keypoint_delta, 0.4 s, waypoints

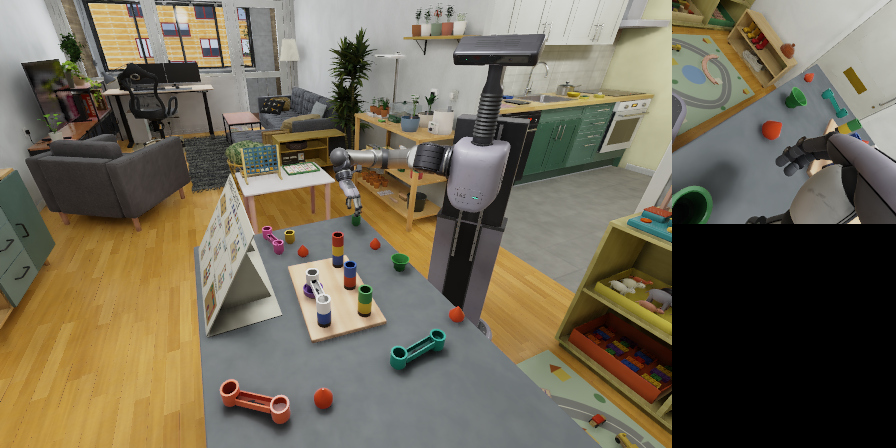R 61 544 1065, -1 100 -1, 41 0 -91, 52, tips 13 7 104, 20 71 105, 5 71 104, -8 34 55. Base. Camera 636, 0 49 87, 100 0 0

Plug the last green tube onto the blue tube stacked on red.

R512530547493500493507500511t500500500i500500500m500500500r500500500 B499500500
